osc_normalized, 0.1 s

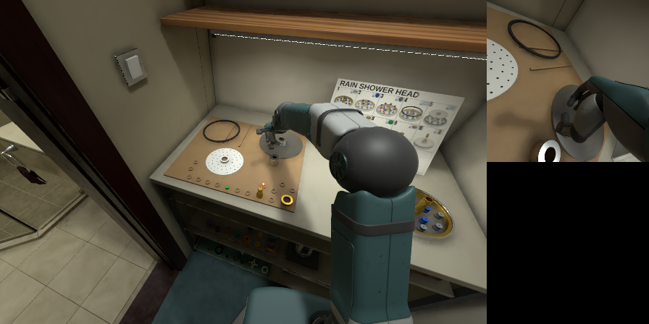R 641 236 55, -5 -2 -100, 93 35 -5, 8, tips 18 30 106, 18 64 108, 6 44 74. Base. Camera 18 193 581, 68 17 -71, 24 -97 0

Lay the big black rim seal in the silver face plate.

[0.027, 0.144, 0.007, 0.003, 0.003, 0.046, 0.83, 0.000, 0.000, 0.000, 0.000, 0.000, 0.000, 0.000, 0.000, 0.000, 0.000, 0.000, 0.000]
